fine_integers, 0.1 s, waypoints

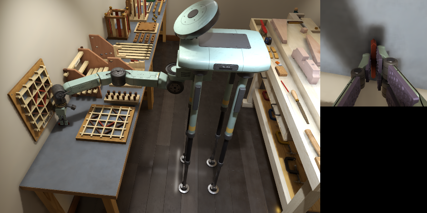R 926 215 30, 14 3 -99, -23 97 0, 8. Base. Camera 189 1202 1133, 8 -73 -68, -99 -11 -1
92618,21472,3035,-3481,29822,274,757,0,0,0

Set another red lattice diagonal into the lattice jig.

92054,21367,5265,-3459,29812,272,44,33,5,4
